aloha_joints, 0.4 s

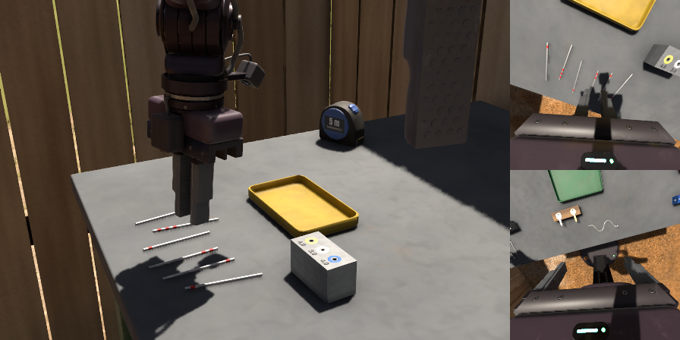R joints 160 11 -107 111 -56 63 -160, 306 34 312, 0 0 -100, 0 -100 0, 110. L joints 3 134 -44 114 -43 31 -46, 264 537 63, -10 -5 -99, 48 -88 0, 18. Torso joints 691. Camera 196 -97 382, 20 90 -40, 97 -23 -3
[0.047, 2.343, -0.767, 1.985, -0.749, 0.538, -0.802, 0.17, 2.798, 0.192, -1.863, 1.931, -0.974, 1.100, -2.801, 1.00, 0.691]

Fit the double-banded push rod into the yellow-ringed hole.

[-0.019, 2.321, -0.785, 1.985, -0.681, 0.477, -1.018, 0.17, 2.799, 0.192, -1.863, 1.930, -0.974, 1.101, -2.801, 1.00, 0.691]
